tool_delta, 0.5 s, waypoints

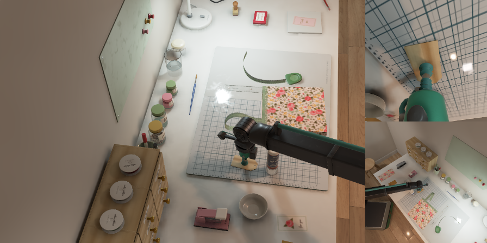R 100 1491 1048, 0 100 0, 33 0 94, 40. Camera 1502, -6 76 64, 100 8 0

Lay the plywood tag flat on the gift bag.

R499500505501499500500
